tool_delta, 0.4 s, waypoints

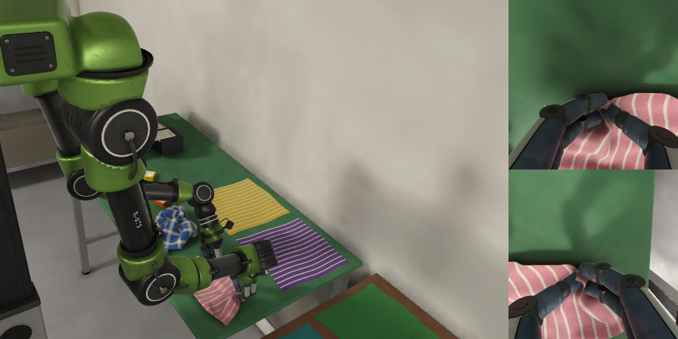R 56 1048 983, 4 100 4, 60 1 -80, 0, tips 0 -19 143, 12 -7 143, -12 -7 142. L -49 1048 1130, 4 100 3, 60 0 -80, 0, tips 0 18 142, 12 7 142, -12 5 142. Base. Camera 1071, 4 52 85, 100 -9 0

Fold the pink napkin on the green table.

R480499462498518500500t500523489i500487492m500488492 L476499462501519500500t500478490i500513492m500513492 B500500500
